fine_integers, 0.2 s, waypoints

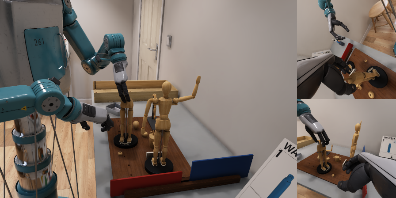R 344 -133 983, -19 54 -82, 94 34 0, 33, tips 15 23 125, 24 71 126, 6 71 125. L 386 95 1012, 25 24 -94, -31 94 15, 44, tips 15 -17 124, 23 -76 125, 6 -76 126. Base. Camera 585 -727 1333, -12 92 -36, 99 15 6
34435,-13341,98267,-14978,-21304,-4711,3313,1461,2262,12483,2422,7079,12566,649,7070,12535,38597,9508,101196,-4205,28049,2871,4375,1492,-1742,12440,2348,-7626,12539,597,-7607,12563,0,0,0

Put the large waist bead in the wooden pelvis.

34451,-13315,98229,-14978,-21304,-4710,3362,1477,2215,12485,2421,7065,12565,643,7088,12531,40441,11032,103985,-3741,28248,2616,4485,1473,-1620,12439,2346,-7652,12469,596,-7641,12563,-1,5,1
